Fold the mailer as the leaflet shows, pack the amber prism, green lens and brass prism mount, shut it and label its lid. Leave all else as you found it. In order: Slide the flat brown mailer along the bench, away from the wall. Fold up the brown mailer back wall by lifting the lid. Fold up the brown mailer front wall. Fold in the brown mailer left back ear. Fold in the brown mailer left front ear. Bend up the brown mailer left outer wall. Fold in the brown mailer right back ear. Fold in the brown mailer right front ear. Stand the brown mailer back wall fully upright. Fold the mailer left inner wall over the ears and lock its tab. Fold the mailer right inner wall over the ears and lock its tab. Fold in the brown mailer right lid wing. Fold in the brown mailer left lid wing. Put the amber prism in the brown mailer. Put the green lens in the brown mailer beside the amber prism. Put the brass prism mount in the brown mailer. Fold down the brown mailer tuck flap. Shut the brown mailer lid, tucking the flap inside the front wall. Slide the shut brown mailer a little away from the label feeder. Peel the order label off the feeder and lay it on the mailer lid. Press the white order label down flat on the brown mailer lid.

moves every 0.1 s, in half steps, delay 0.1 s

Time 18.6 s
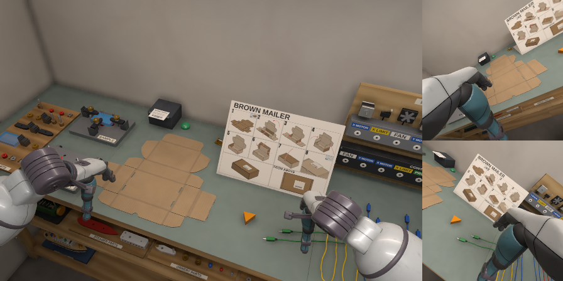C542 R574706388500600500522500597119t521486652i530630654m506630655e655695300 L423696404500600500477500403119t521514652i530370654m506370654e331703333

hold
R500496500 L500496500
R500488500e498500504 L500488500e502496503
R499476498e494494506 L499476498e505488504
R499466498e493484504 L499466498e505476504
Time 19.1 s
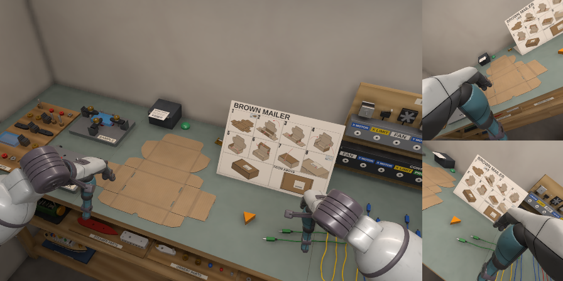C542 R573703388500600500522500597119t521486652i530630654m506630655e654694301 L423694404500600500477500403119t521514652i530370654m506370654e331702334

R499456498e495472503 L501458497e505468504
R500448500e493466504 L502450499e509468511
R500442500502500499500e492462507 L500440500e512468516
R500446500e493462504 L498444501500500500500e510466513
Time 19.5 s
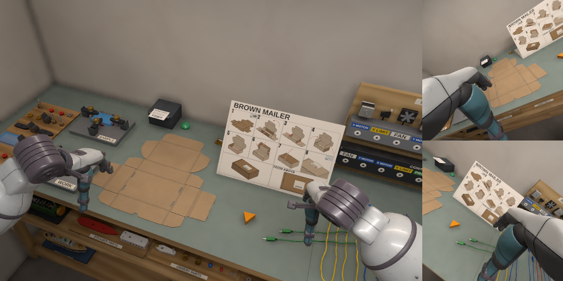C542 R573691388500600501522499597119t521486652i530630654m506630655e652688301 L423681404500600500477500403119t521514652i530370654m506370654e333695336

R500452500e494462501 L500452500e506466506
R500456500e496462500 L500458500e504464502
R500456500e496462500 L500456500e504464502
R500456500e496462500 L500456500e504462502
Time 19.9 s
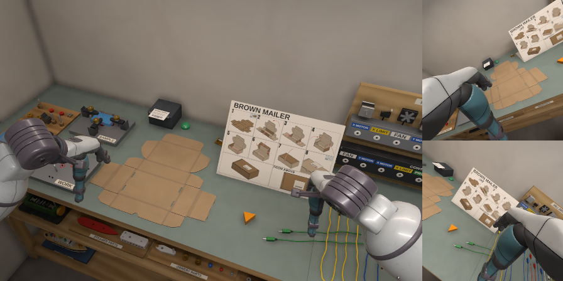C542 R573682388500600501522499597119t521486652i530630654m506630655e651679302 L423673404500600500477500403119t521514652i530370654m506370654e334687338

R500456500e496460500 L501454502e504462502
R500454500e496460498 L500456500e504462502
R500454500e496458498 L500456500e502460499
R500454500e496456498 L500452500e502458499
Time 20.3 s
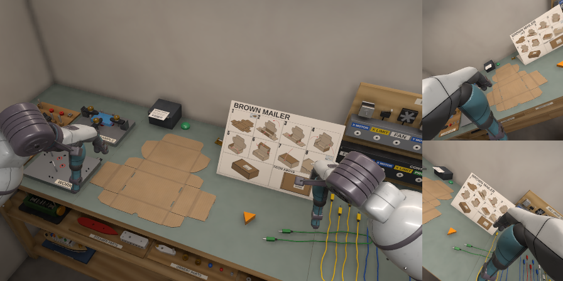C542 R573672388500600501522499597119t521486652i530630654m506630655e650671301 L423663404500600500477500403119t521514652i530370654m506370654e335679338

R500452500e496454498 L500450500502500499500e503458501
R500458500e498460497 L500458500e502462499
R500466500e498468497 L500466500e502468499
R500466500e498468497 L500466500e503470501
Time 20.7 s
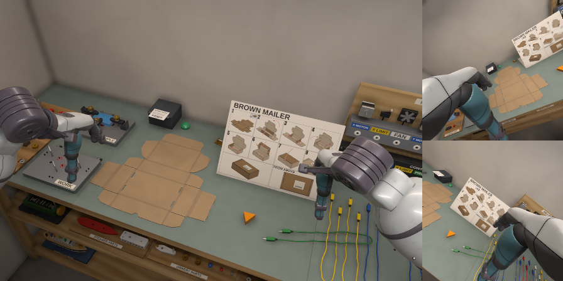C542 R573664388500600501522499597119t521486652i530630654m506630655e650662301 L423654404500600501477501403119t521514652i530370654m506370654e336671338

R500468500e497468495 L500468500e503470498
R500464500e496464493 L500464500e503464498
R500462500e496460493 L500462500e501458495
R500468500e496464493 L500468500e500460493
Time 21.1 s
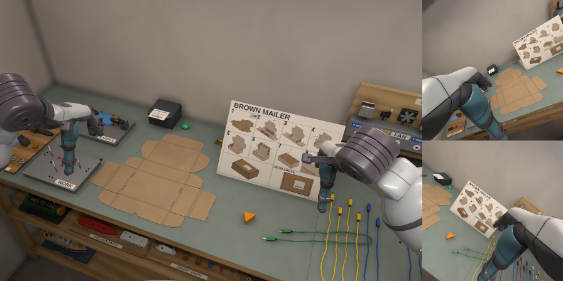C542 R574656388500600501522499597119t521486652i530630654m506630655e649655300 L423646404500600501477501403119t521514652i530370654m506370654e336663338

R501482502e497472490 L500482500498500501500e499468489
R499494503498500501500 L499494503e500482493
R501504502 L500502504
L501504502
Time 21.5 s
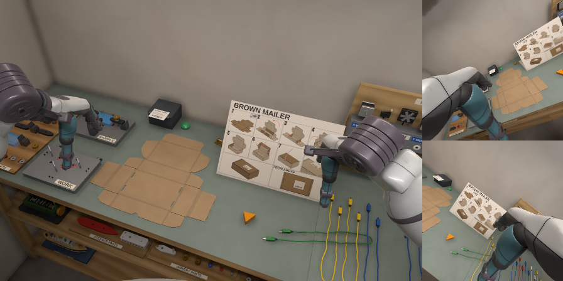C542 R573654388500600500522500597119t521486652i530630654m506630655e649651298 L423645404500600499477499403119t521514652i530370654m506370654e336659336

hold
hold
R499496498
Li499500500m500502500
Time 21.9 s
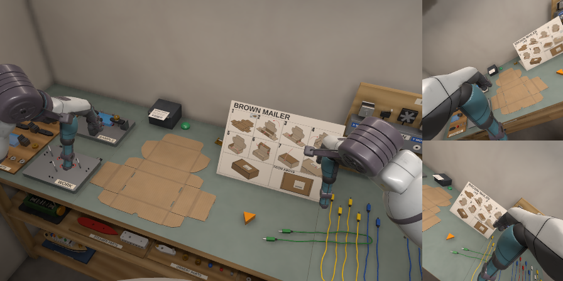C542 R574654388500600500522500597119t521486652i530630654m506630655e649651298 L423645404500600500477500403119t521514652i530370654m506370654e336660336

Li497500500m500524498
Li494500500m500553482
Li493500499m502566454
Lm503549449
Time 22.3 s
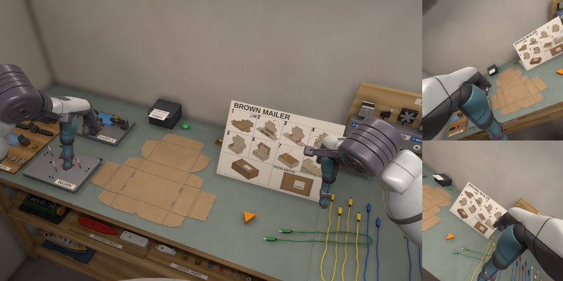C542 R574654388500600500522500597119t521486652i530630654m506630655e649651298 L423645404500600500477500403096t521514652i524372653m506424635e336659336

Lm502522463
hold
Lm500502492
Lm500500494
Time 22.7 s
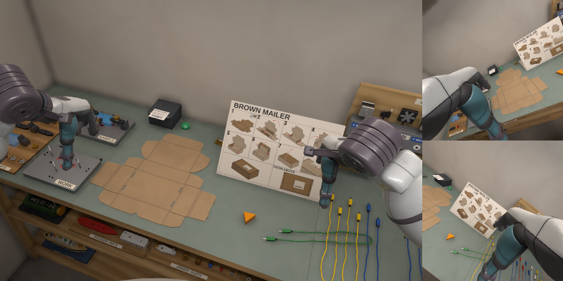C542 R574654388500600500522500597119t521486652i530630654m506630655e649651298 L423645404500600500477500403083t522514652i522374654m508446597e336659336

Ri499500500m500498500
Ri497500500m500476498
Ri494500500m501446482
Ri493500499m502433454
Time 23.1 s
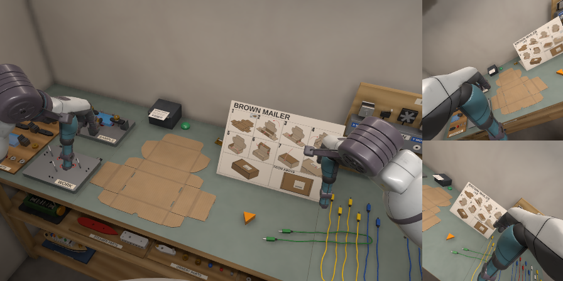C542 R574654388500600500522500597110t521486652i527630653m506603651e649651298 L423644404500600500477500403083t522514652i522374654m508446593e336659336

Rm502452448
Rm502479463
hold
Rm501498492
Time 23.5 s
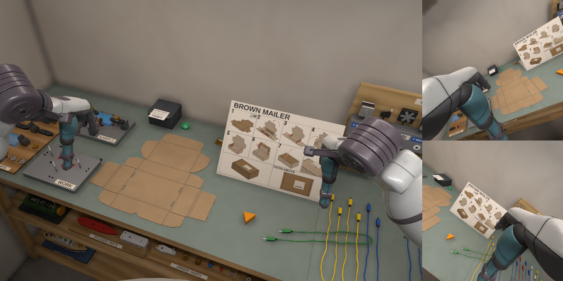C542 R574654388500600500522500597084t521486652i522626654m508555599e649651298 L423644404500600500477500403083t522514652i522374654m508446593e336659336

Rm500500494
hold
R500500500
R500502500501500502500
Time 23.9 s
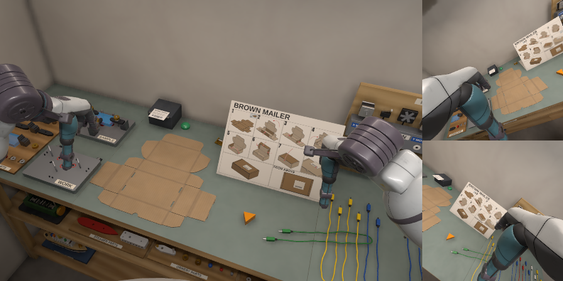C542 R574654388500600500522500597084t521486652i522625654m508555593e649651298 L423644404500600500477500403083t522514652i522374654m508446593e336659336

R500506500501502506500
R501506502501502509500
R501506502501504511500
R501508502502504512500
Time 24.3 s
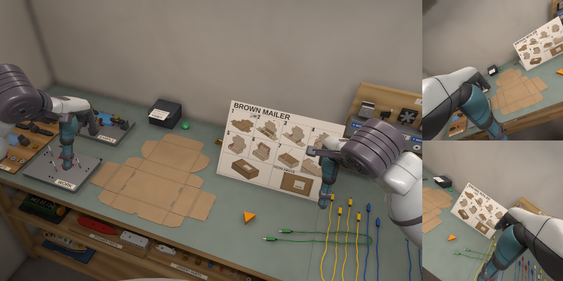C542 R573655388494600501524501597084t521486652i522625654m508555593e649652296 L423644404500600500477500403083t522514652i522374654m508446593e336659336

R501512502503504514500
R501512502504506516500
R501512502504508519500
R503512501503508521500
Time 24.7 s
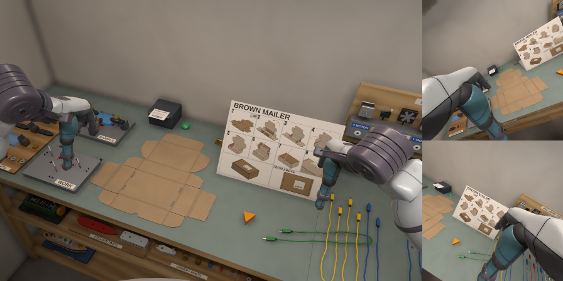C542 R573658389483598504528501596084t521486652i522625654m508555593e651655292 L423644404500600500477500403083t522514652i522374654m508446593e336659336

R503512501503508521500
R503514501504508523500
R504512500503510526500
R504510500504512528500e509522460
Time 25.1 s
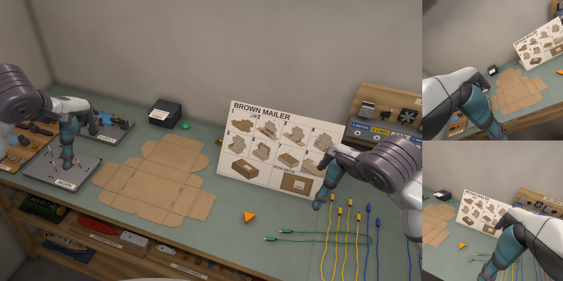C542 R573660389467594507534505594084t521486652i522625654m508555593e653659284 L423644404500600500477500403083t522514652i522374654m508446593e336659336

R507508500505512529500e509522456
R507508500504514532500
R511506499504514532500
R510504497504514532500
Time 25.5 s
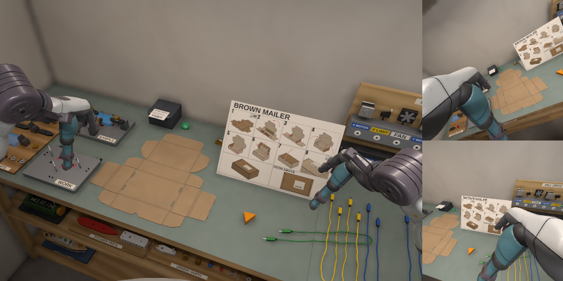C542 R573661389448584514541510591084t521486652i522625654m508555593e655662275 L423644404500600500477500403083t522514652i522374654m508446593e336659336

R511500496504516535500
R514498497505518536500
R516496496505518536500e507504443
R516492496505516536500e507502443
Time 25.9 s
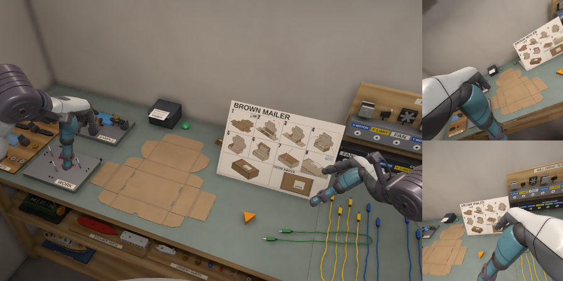C542 R575660389431568524548519585084t521486652i522625654m508555593e657663262 L423644404500600500477500403083t522514652i522374654m508446593e336659336

R518488495505516536500e505496444
R519484494503518537500
R519482494503518537500
R521480493504518539500
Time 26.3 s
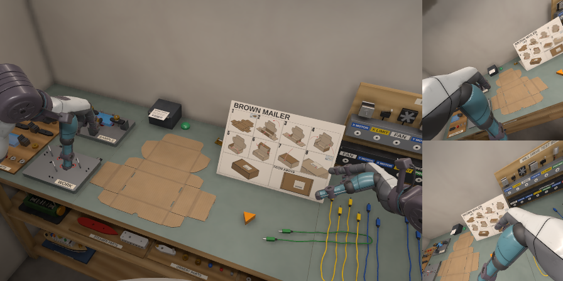C542 R579656388419547535552531580084t521486652i522625654m508555593e658661251 L423644404500600500477500403083t522514652i522374654m508446593e336659336

R522476494504518539500e501476446
R522474494504516539500e501474449
R522472494504516539500e500468452
R522470494504516539500e499460454
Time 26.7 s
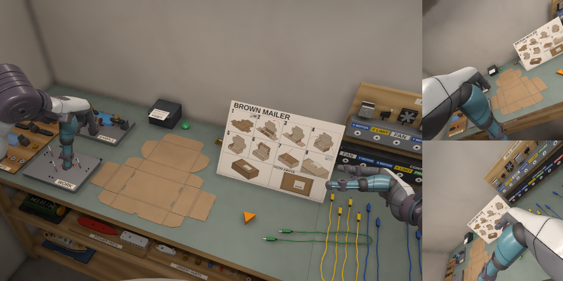C542 R583649388414521546551544574084t521486652i522625654m508555593e659655239 L423645404500600500477500403083t522514652i522374654m508446593e336659336

R519466494503514537500e499454459
R519466494501512538500e497452463
R518464495504512539500e498446469
R515462498504512539500e497446471
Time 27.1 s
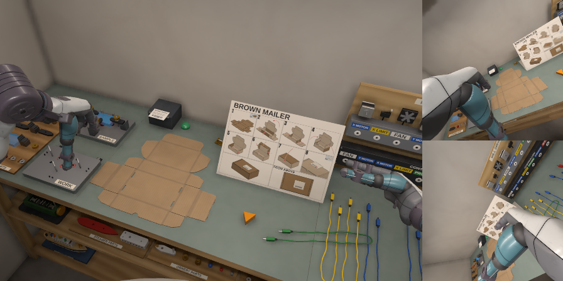C542 R587640387416496555544556571084t521486652i522625654m508555593e658644231 L423644404500600500477500403083t522514652i522374654m508446593e336659336

R513464499503510537500e495444480 Le501504502
R513458499503510537500e495438482
R511468503500508537500e494438490
R513450506504508535500e492428493
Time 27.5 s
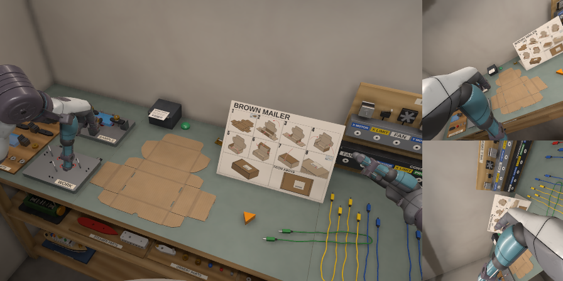C542 R590631387425473560532565569084t521486652i522625654m508555593e657632228 L423644404500600500477500403083t522514652i522374654m508446593e336659336

R515458510503506533500e490432503
R512450514504504532500e490432506
R512446516505504529500e487426514
R505446518505500529500e486426520
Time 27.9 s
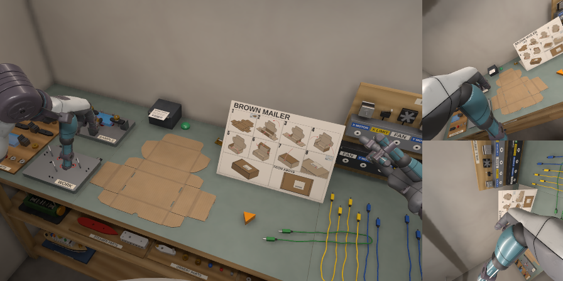C542 R593620390435455562519569570084t521486652i522625654m508555593e655618229 L423644404500600500477500403083t522514652i522374654m508446593e336660336

R499440522504498528500e483422526
R489438525505494525500e482424533
R481440527504490523500e481430539
R472442528504488523500e479434544
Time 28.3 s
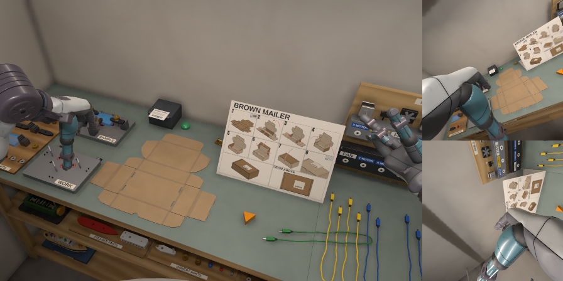C542 R591607395443441557502569572084t521486652i522625654m508555593e651602236 L423644404500600500477500403083t522514652i522374654m508446593e336660336

R461446529501486522500e479440549
R451450528501482522500e479444551
R446458526499478522500e476448555
R440464525498476520500
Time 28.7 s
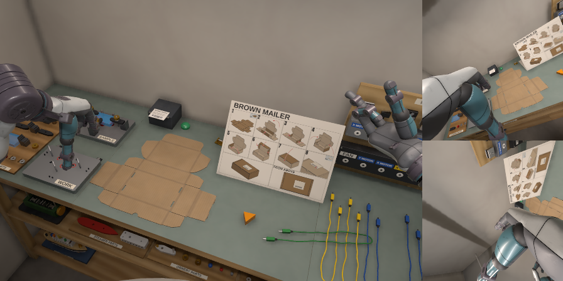C542 R581596401446432550482567571084t521486652i522625654m508555593e647590247 L423645404500600500477500403083t522514652i522374654m508446593e336660336

R436466525497476518500
R432474523495476519500
R431480521494474517500
R432484518493474516500
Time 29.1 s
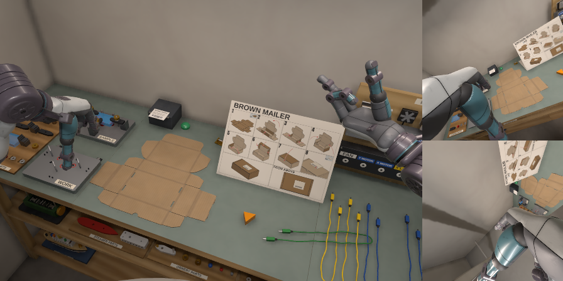C542 R567589405448426543460566564084t521486652i522625654m508555593e642582260 L423644404500600500477500403083t522514652i522374654m508446593e336660336

R430488515492474514500
R434490513492476514500e479482551
R435494512491476512500e482488549
R440496509491476512500e483490547
